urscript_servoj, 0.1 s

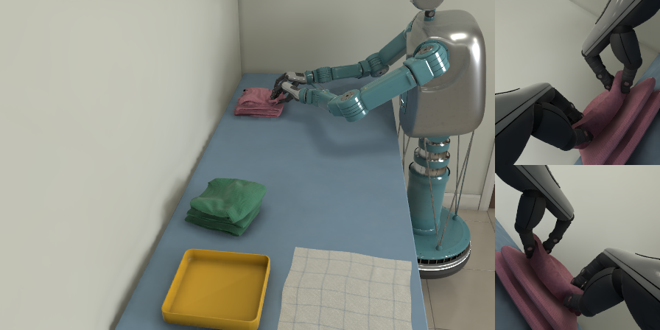R joints 46 21 -47 82 -23 -19 55, 689 -74 70, 72 22 -66, 58 34 74, 3, tips 15 33 125, 21 51 126, 1 51 126. L joints 69 20 -88 80 -34 -49 97, 683 21 71, 75 -12 -65, -61 27 -75, 3, tips 16 -32 125, 22 -51 126, 5 -50 126. Torso joints 250. Base. Camera 260 2013 966, 23 -82 -52, -97 -25 -4
servoj([0.7954, 0.3644, -0.8199, 1.4328, -0.4036, -0.3287, 0.9586]) # right
rq_move(246) # right
set_thumb([0.015, 0.033, 0.125]) # right
set_index([0.021, 0.051, 0.126]) # right
set_middle([0.001, 0.051, 0.126]) # right
servoj([1.2101, 0.3459, -1.5415, 1.4045, -0.5856, -0.8483, 1.6865]) # left
rq_move(247) # left
set_thumb([0.016, -0.032, 0.125]) # left
set_index([0.022, -0.051, 0.126]) # left
set_middle([0.005, -0.050, 0.126]) # left
set_torso([0.250])
set_base([0.000, 0.000, 0.0000])

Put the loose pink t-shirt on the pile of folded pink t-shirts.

servoj([0.7909, 0.3693, -0.8211, 1.4420, -0.4017, -0.3332, 0.9576]) # right
rq_move(255) # right
set_thumb([0.020, 0.070, 0.107]) # right
set_index([0.018, 0.024, 0.112]) # right
set_middle([0.005, 0.038, 0.119]) # right
servoj([1.2066, 0.3498, -1.5436, 1.4136, -0.5825, -0.8513, 1.6815]) # left
rq_move(255) # left
set_thumb([0.020, -0.071, 0.107]) # left
set_index([0.017, -0.024, 0.112]) # left
set_middle([0.005, -0.037, 0.118]) # left
